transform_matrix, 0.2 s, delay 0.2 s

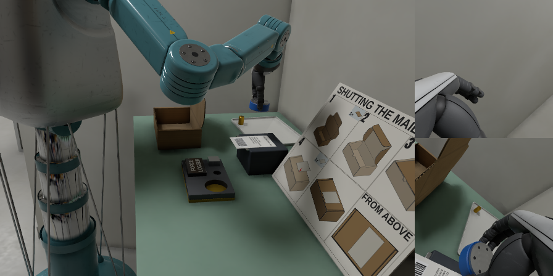R 333 -477 181, 1 -8 -100, 85 53 -4, 49, tips 15 15 124, 21 79 125, 4 79 125. L 350 193 228, 31 -93 18, -94 -33 -11, 96, tips 15 12 123, 21 -106 124, 4 -106 125. Base. Camera -530 -870 476, 77 50 -40, 56 -83 4
right matrix: -0.527 0.850 0.007 0.333 0.847 0.525 -0.080 -0.477 -0.072 -0.036 -0.997 0.181; gripper: 0.049; thumb: 0.015 0.015 0.124; index: 0.021 0.079 0.125; middle: 0.004 0.079 0.125
left matrix: -0.168 -0.935 0.311 0.350 0.136 -0.335 -0.933 0.193 0.976 -0.114 0.183 0.228; gripper: 0.096; thumb: 0.015 0.012 0.123; index: 0.021 -0.106 0.124; middle: 0.004 -0.106 0.125
base: 0.000 0.000 0.000

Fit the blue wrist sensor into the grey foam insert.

right matrix: -0.510 0.860 -0.019 0.235 0.858 0.508 -0.074 -0.483 -0.054 -0.054 -0.997 0.182; gripper: 0.034; thumb: 0.015 0.032 0.121; index: 0.021 0.067 0.123; middle: 0.004 0.073 0.124
left matrix: -0.168 -0.935 0.312 0.350 0.136 -0.335 -0.932 0.193 0.976 -0.114 0.183 0.228
